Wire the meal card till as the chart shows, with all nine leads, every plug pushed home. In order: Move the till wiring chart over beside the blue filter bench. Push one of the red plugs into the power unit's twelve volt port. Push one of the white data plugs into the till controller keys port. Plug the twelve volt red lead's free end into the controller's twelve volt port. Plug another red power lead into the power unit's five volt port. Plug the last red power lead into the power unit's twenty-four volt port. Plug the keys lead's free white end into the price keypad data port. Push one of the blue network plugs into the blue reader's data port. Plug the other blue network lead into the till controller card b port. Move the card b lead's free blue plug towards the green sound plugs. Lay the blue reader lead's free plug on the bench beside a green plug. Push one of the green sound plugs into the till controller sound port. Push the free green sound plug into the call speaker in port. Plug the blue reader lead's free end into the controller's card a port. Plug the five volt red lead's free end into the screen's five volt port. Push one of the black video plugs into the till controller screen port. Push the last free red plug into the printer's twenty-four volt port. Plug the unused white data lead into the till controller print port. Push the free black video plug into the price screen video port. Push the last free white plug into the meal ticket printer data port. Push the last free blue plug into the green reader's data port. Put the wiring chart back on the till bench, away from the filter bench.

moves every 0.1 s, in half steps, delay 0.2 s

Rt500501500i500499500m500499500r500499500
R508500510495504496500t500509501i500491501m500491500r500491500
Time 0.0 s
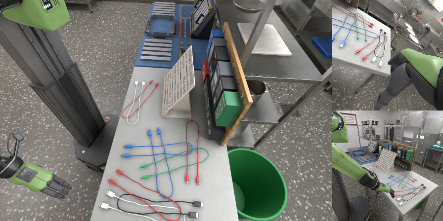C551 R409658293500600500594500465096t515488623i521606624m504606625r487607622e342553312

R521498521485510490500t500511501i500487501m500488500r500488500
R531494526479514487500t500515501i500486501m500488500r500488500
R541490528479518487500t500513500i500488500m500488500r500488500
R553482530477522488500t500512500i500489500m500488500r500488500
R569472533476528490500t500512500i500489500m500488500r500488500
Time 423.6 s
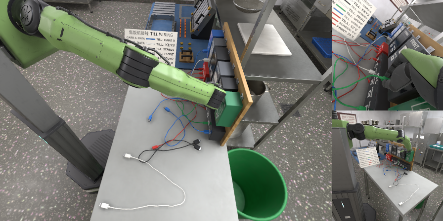C551 R558647386516597518523479595001t515536624i516558625m507546562r490543555e489568342

hold
hold
hold
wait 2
R498500498501498504500
R486502501504494507500
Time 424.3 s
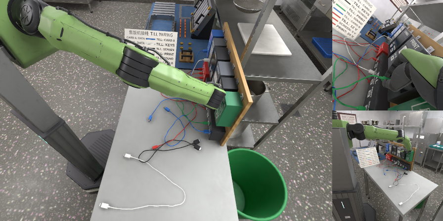C551 R558647386516597518522479595000t515537624i516558625m507546562r490543555e489568342

R474502502505490511500
R467502501505488513500t502513496i502487496
R467514499505490503500t502508498i501492498
R469536497506492490500i501492497
R477554499504494481500
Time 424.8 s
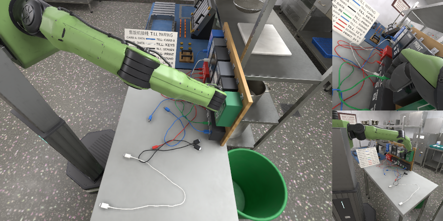C551 R553648386508597522517477596000t515537624i516558626m507546562r490543556e488569341

R485562499500498473500
R490558500496500472500
R490552502492500473500
R491542504491500477500
R495530503490500482500
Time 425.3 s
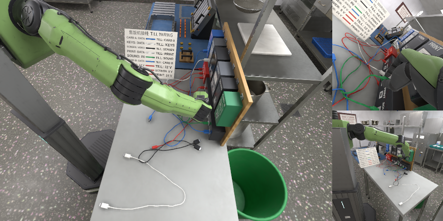C551 R549663386527594523508474596001t515536624i516558625m507546562r490543556e482580335

R498516500493500489500
hold
hold
hold
hold
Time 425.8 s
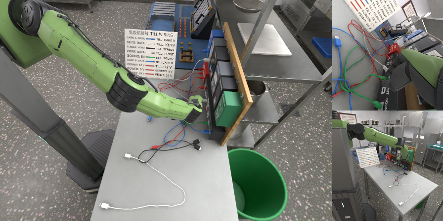C551 R548669386537591517506479598001t516536624i516558625m507546562r490543556e480582334

R500498500
R500490500e500490500
R500476500e500476500
R498462500e500462500
R496450501e502452502
R496442501e505446503
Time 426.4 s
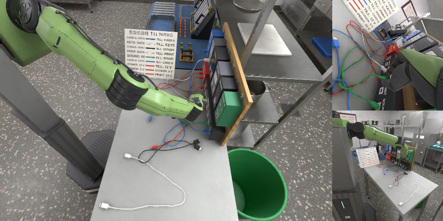C551 R548665386537591517506479598001t516536624i516558625m507546562r490543556e480580334

R498446500e505450503
R498452498e502454502
R496452499e500454500
R496452499e500456500
R496458499e498460498
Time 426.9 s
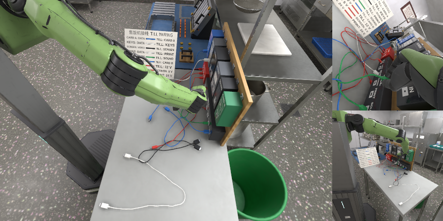C551 R548650386536591518505479598001t516536624i516558625m507546562r490543556e481564334

R496470499e495470497
R498486500
hold
hold
Rt500509497
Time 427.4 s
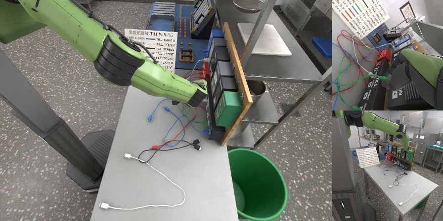C551 R548644386537591517506479598001t516536624i516558625m507546562r490543556e480558334

hold
hold
R500510502493500489500
R504524501489502480500
R504532501488504474500
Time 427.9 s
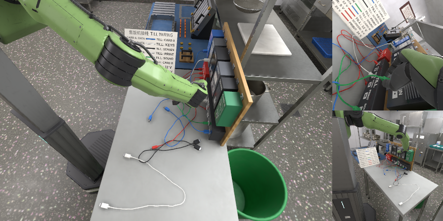C551 R548645386540590516505481598001t515536624i516559625m507546562r490543556e480558333

R504536501485504471500
R503538497483502469500
R503540497481502469500
R507542496481504469500
R512544497481504471500
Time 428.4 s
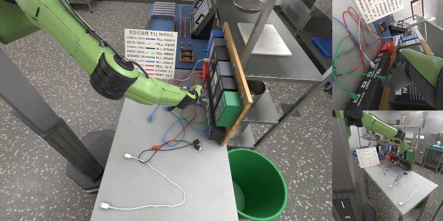C551 R551654385563577502504494600001t515536624i516559625m507546562r490543556e473570332

R520540500484506475500
R530534504489506480500
R521520503495504489500
R507506503
hold
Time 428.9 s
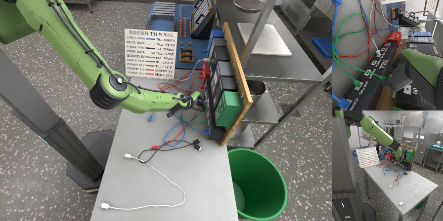C551 R556663385577563490509505599001t515536624i516559625m507546562r490543556e467586339

hold
hold
hold
R502500502500500500500
hold
hold
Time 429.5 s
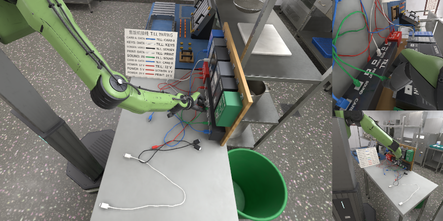C551 R556663385577563490509505599001t515536624i516559625m507546562r490543556e467586339

hold
R510498500502500498500
R518496500501502496500
R520494500501502496500
R516494500501502496500
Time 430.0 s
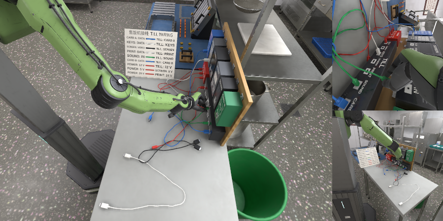C551 R558663384578562490510504599001t515536624i516559625m507546562r490543556e467587339

R510492500
R502488500500500500500
R496484501500498502500
R494482499499498504500
R492484500499498504500
